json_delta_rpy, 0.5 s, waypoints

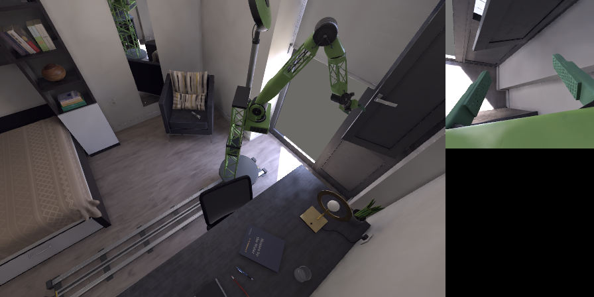R 787 -11 1394, 79 25 -56, 61 -38 69, 104. Base. Camera -2 -1381 2345, -10 62 -78, 98 21 4

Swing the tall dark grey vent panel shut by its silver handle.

{"arm": {"position": {"x": 136.1, "y": 9.0, "z": 14.0}, "rotation": {"roll": -10.6, "pitch": -22.9, "yaw": 25.8}}}
